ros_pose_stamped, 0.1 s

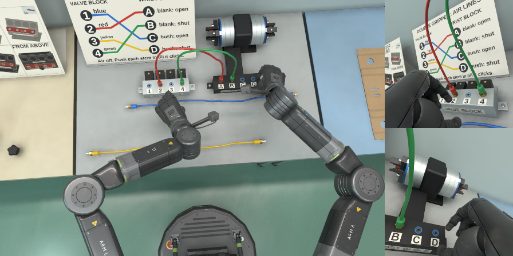R 690 -199 951, 17 14 -97, 94 -32 12, 15, tips 15 26 124, 15 68 125, 7 44 75, -10 40 66, -21 39 59. L 635 95 958, 42 -2 -91, -78 -52 -35, 16, tips 15 -25 125, 15 -69 125, 6 -43 74, -10 -40 66, -22 -39 59. Base. Camera 322 61 1949, 22 -2 -98, -7 -100 0
right_pose: {position: {x: 0.6899, y: -0.1986, z: 0.9513}, orientation: {x: -0.804, y: -0.583, z: -0.112, w: 0.008}}
right_gripper: {position: 0.0153}
right_thumb: {thumb_x: 0.0151, thumb_y: 0.0256, thumb_z: 0.1243}
right_index: {index_x: 0.0151, index_y: 0.0684, index_z: 0.1255}
right_middle: {middle_x: 0.0066, middle_y: 0.0436, middle_z: 0.0745}
right_ring: {ring_x: -0.0099, ring_y: 0.0402, ring_z: 0.0660}
right_little: {little_x: -0.0210, little_y: 0.0385, little_z: 0.0593}
left_pose: {position: {x: 0.6355, y: 0.0950, z: 0.9576}, orientation: {x: -0.851, y: 0.479, z: -0.191, w: 0.095}}
left_gripper: {position: 0.0159}
left_thumb: {thumb_x: 0.0154, thumb_y: -0.0251, thumb_z: 0.1248}
left_index: {index_x: 0.0149, index_y: -0.0690, index_z: 0.1252}
left_middle: {middle_x: 0.0063, middle_y: -0.0430, middle_z: 0.0737}
left_ring: {ring_x: -0.0100, ring_y: -0.0401, ring_z: 0.0659}
left_little: {little_x: -0.0217, little_y: -0.0393, little_z: 0.0594}
base: {forward: 0.0000, left: 0.0000, turn_left: 0.000}

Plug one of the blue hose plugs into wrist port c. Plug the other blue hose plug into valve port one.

right_pose: {position: {x: 0.6874, y: -0.2148, z: 0.9496}, orientation: {x: -0.797, y: -0.600, z: -0.060, w: -0.031}}
right_thumb: {thumb_x: 0.0153, thumb_y: 0.0260, thumb_z: 0.1244}
right_index: {index_x: 0.0150, index_y: 0.0680, index_z: 0.1255}
right_middle: {middle_x: 0.0066, middle_y: 0.0437, middle_z: 0.0747}
right_ring: {ring_x: -0.0100, ring_y: 0.0399, ring_z: 0.0653}
right_little: {little_x: -0.0206, little_y: 0.0385, little_z: 0.0593}
left_pose: {position: {x: 0.6343, y: 0.1141, z: 0.9551}, orientation: {x: -0.821, y: 0.537, z: -0.145, w: 0.132}}
left_gripper: {position: 0.0156}
left_thumb: {thumb_x: 0.0153, thumb_y: -0.0252, thumb_z: 0.1248}
left_index: {index_x: 0.0147, index_y: -0.0686, index_z: 0.1251}
left_middle: {middle_x: 0.0067, middle_y: -0.0436, middle_z: 0.0733}
left_ring: {ring_x: -0.0101, ring_y: -0.0401, ring_z: 0.0655}
left_little: {little_x: -0.0215, little_y: -0.0386, little_z: 0.0587}
base: {forward: 0.0000, left: -0.0001, turn_left: 0.000}
